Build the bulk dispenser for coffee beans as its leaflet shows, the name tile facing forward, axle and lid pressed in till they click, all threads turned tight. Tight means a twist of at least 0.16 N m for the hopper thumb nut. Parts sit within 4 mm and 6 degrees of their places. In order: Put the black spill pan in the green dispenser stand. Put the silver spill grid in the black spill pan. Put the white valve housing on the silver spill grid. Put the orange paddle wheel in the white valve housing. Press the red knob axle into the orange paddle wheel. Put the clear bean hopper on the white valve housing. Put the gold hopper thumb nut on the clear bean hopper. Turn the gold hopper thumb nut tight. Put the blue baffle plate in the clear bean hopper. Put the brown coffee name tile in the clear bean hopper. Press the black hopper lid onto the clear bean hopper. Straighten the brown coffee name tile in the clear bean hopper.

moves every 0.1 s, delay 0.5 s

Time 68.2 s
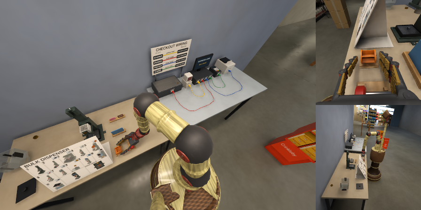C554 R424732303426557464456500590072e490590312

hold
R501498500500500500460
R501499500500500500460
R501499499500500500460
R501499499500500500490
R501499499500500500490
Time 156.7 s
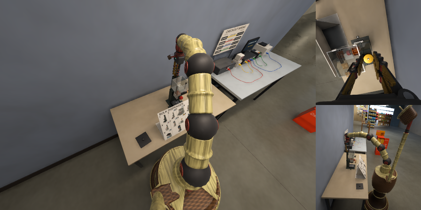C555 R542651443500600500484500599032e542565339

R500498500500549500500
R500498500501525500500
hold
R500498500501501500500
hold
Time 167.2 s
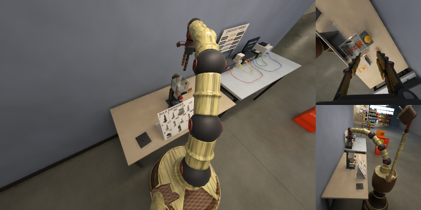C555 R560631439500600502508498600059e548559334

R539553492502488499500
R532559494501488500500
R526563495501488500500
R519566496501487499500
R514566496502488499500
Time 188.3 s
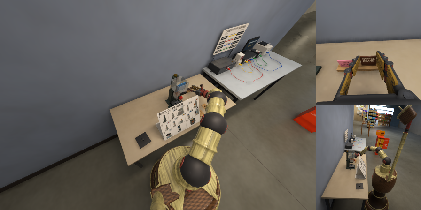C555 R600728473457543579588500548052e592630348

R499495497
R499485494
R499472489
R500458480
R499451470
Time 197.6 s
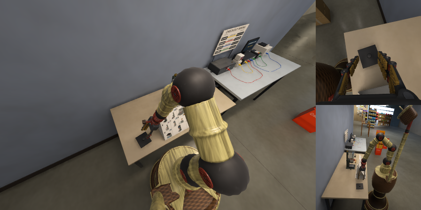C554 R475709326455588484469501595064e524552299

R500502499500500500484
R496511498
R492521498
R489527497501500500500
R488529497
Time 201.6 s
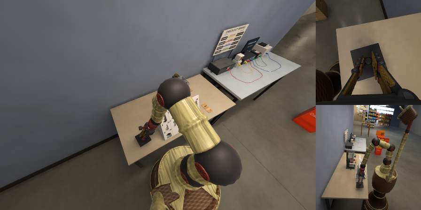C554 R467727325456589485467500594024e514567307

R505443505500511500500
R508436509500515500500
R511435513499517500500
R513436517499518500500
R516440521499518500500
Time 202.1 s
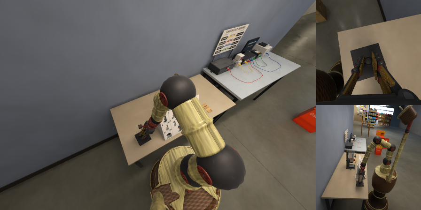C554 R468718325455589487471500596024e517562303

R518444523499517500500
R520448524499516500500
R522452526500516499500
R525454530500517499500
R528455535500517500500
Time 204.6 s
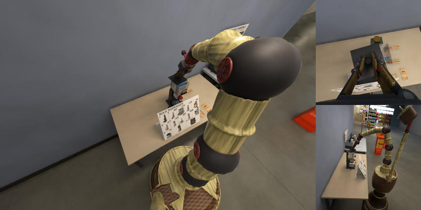C555 R542634416485589544595500532024e544531288

R500502499
hold
hold
hold
R500500497500500499500
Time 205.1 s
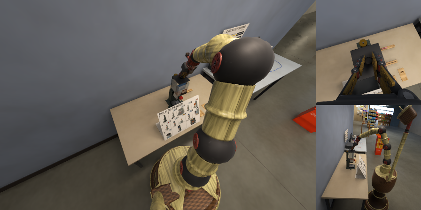C555 R551644426489588545597500524024e547536300

R500502496
R500504496
R500504497
R500504498
R500504499
R499504499
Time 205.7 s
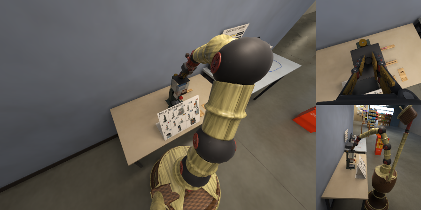C555 R551645426490588545597499524024e547536301

R499504499
R499504498
R500504498
R500505498
R500507498
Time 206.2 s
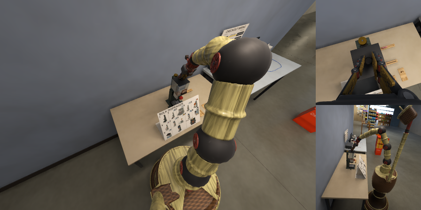C555 R551648425490589545597499524024e547537302

R500510498
R500511498
R500498499500500500500
hold
hold
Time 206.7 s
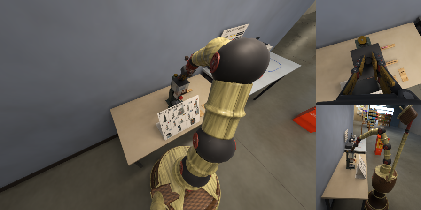C554 R551649426490588546597499524024e547537303

hold
hold
hold
R500498498500500500518
hold
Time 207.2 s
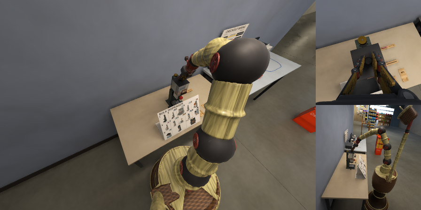C555 R551649426490588546597499524024e547537303

hold
hold
hold
hold
hold
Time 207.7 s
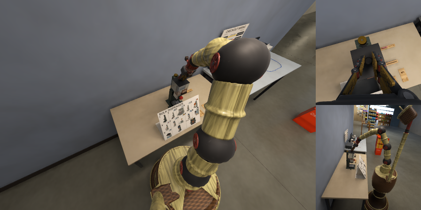C555 R551649425490588546597499524024e547537302

hold
R499495497
R500487493
R502477489
R503471486
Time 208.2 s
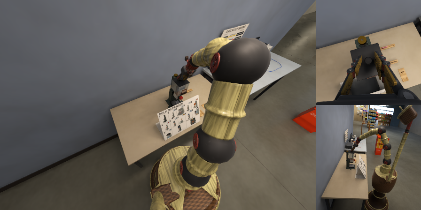C555 R551649425490588546597499524042e547537302

R503469486
R502467487
R502465488
R502462488
R502460489
R502460489
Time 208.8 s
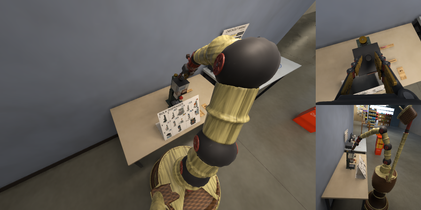C555 R552642422490588546597499524042e547534296

R502464490
R501471492
R500481494
hold
R500496499
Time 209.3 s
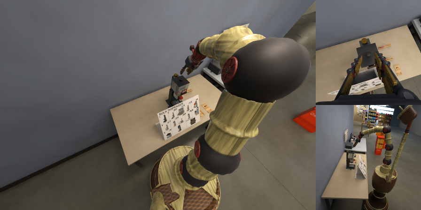C555 R553625416490588546597499523042e546530286

hold
hold
hold
hold
R501498497
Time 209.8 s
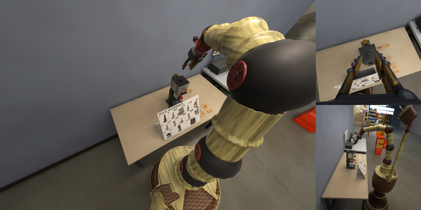C554 R554613413490588546597499523042e545529280

hold
hold
hold
R505495492503499501524
R510496484507498502500
R514509477512496504500
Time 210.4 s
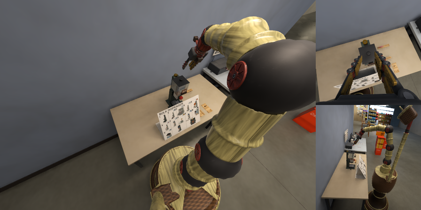C555 R554612413490588546597499524042e545529280

R515526474515494505500
R516538477516494505500
R516540480516495505500
R514542482516495505500
R513543483516495506500
R511544484516495507500
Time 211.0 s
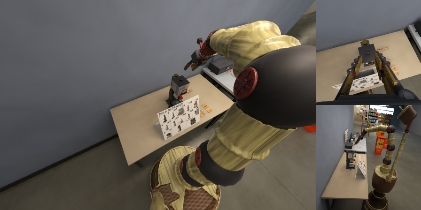C555 R557613408486583553596499527042e545527272

R510546486517494507500
R509550489518494507500
R507547493517495507500
R504540497514496507500
R500529501510497505500
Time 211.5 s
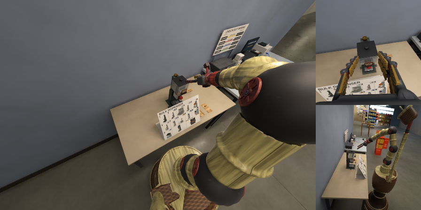C554 R564634398472564572593500536066e547531271

R497522503506498503500
R495512502
hold
Re487516483
hold
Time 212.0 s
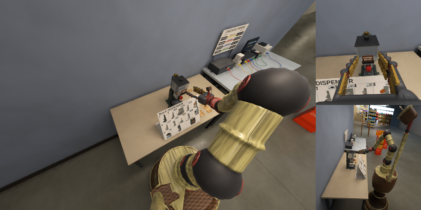C554 R568658394458537583589500545066e563546289

hold
R500499500
R498500502
R493503509
R489505515
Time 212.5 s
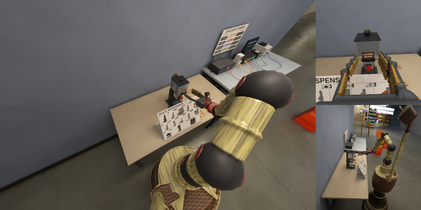C554 R567665395455531584588500547066e568552295

R488506518
R489505515
R492504511
R494503508
R494502507
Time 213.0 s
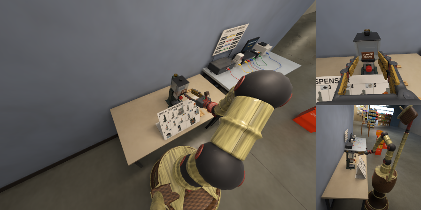C554 R566665397455531584588500547066e568553297

R494502507
hold
hold
hold
R500498498501500500485
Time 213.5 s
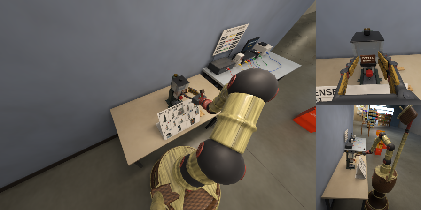C554 R562669405455531584588500547066e568556303

hold
hold
hold
R499498499
hold
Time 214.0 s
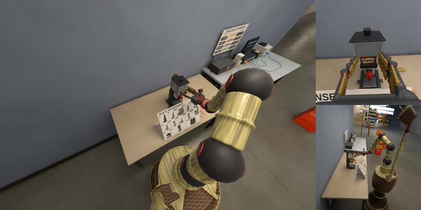C554 R560670407455531584588500547066e567557304

hold
hold
R499498499501500500496
R500498498503500501500
R500499497506500503500
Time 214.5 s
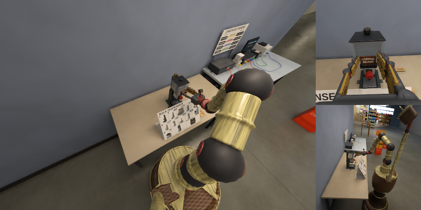C554 R560670407455531584588500547054e567557304

R501500496506500504500
R501500496505500503500
hold
hold
hold
hold
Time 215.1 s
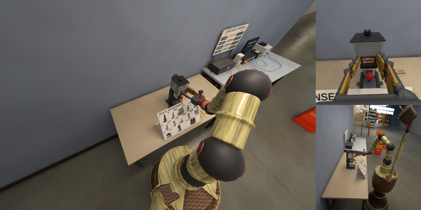C554 R560670407455525585588499547053e569559306

hold
hold
hold
hold
R499499499
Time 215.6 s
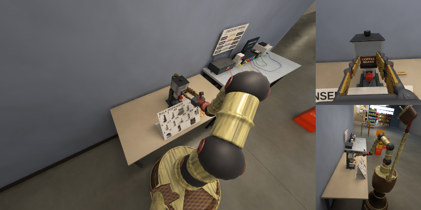C554 R561670406454522586588500547053e570561307

hold
hold
R499499499500500500515
hold
hold
hold
R499498499
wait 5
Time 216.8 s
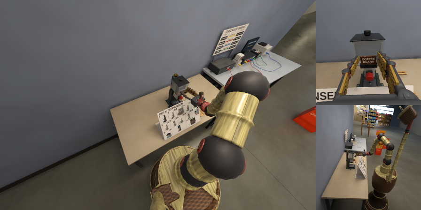C554 R561670406454522586588500547064e570562307

R504495490
R509492481
R512489475501500500500
R512487476
R510479480
R508469484
R506460487
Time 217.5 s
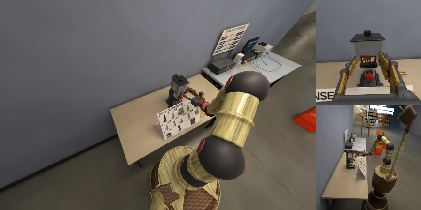C555 R561670405454522586588500547068e570561306

R504457489
R503462492
R502472494
R501485497
hold
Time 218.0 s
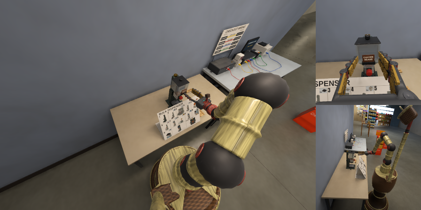C554 R567661395454521586588500547068e570554296

hold
hold
hold
hold
hold
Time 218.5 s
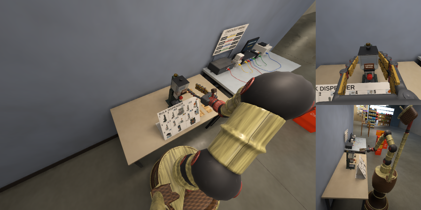C554 R569646391454521586588499547068e564545286

hold
hold
hold
hold
hold
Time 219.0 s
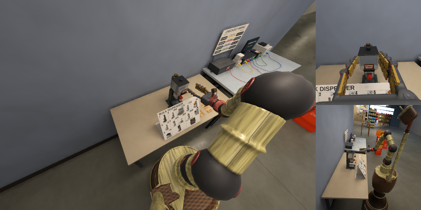C554 R569646391454521586588500547068e564546286

hold
hold
hold
hold
hold
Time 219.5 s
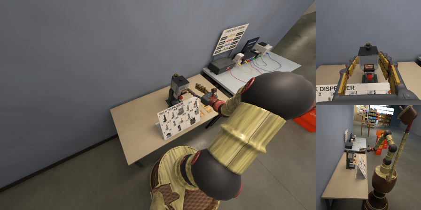C554 R569646391454521586588500547068e564546286

done
